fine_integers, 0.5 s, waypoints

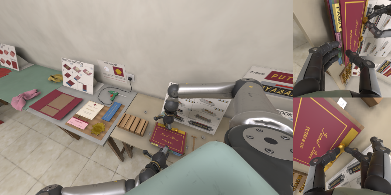R 396 -320 86, 1 0 -100, 99 -14 1, 9, tips 0 -14 142, 23 78 145, 0 13 145, -23 78 144. L 257 -231 67, 37 -72 -58, 26 -52 81, 16, tips 0 18 144, 23 -16 147, 0 -16 147, -23 -16 146. Base. Head -26 46. Camera 125 -37 756, 62 -30 -72, -44 -90 0
39553,-32048,8623,23696,20582,94,939,0,-1370,14199,2303,7815,14516,0,1340,14478,-2303,7786,14445,25735,-23076,6701,21466,5084,2709,1615,0,1778,14437,2303,-1589,14668,0,-1608,14651,-2303,-1592,14630,0,0,0,-4533,8069

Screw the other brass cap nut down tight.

39611,-32117,8715,23844,20434,92,828,0,-1573,14299,2303,8014,14410,0,1034,14374,-2303,7983,14430,25809,-23128,6736,21460,5046,2738,1653,0,1871,14428,2303,-902,14451,0,-1674,14641,-2303,-1597,14613,-14,-4,1,-4516,8077
